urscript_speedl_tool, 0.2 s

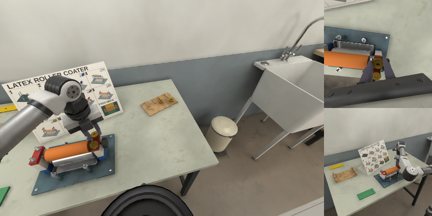R -272 440 291, 0 100 0, 82 0 58, 27. Base. Head -15 45. Camera 579, 0 71 70, 100 0 0

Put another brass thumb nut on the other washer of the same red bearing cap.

speedl(in_tool([0.000, 0.000, 0.000, -0.01, 0.00, 2.04]), a=5)
rq_move(158)
set_base([0.000, 0.000, 0.00])
set_head([0.00, 0.00])
